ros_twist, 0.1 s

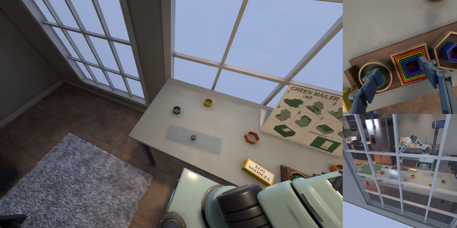R 323 -433 78, 0 1 -100, -9 -100 -1, 85. Base. Camera -15 164 710, 52 24 -82, 41 -91 0

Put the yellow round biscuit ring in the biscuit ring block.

twist: {linear: {x: 0.100, y: 0.206, z: -0.004}, angular: {x: -0.04, y: 0.07, z: -0.21}}
gripper: {position: 0.085}
cmd_vel: {linear: {x: 0.000, y: 0.000}, angular: {z: 0.00}}
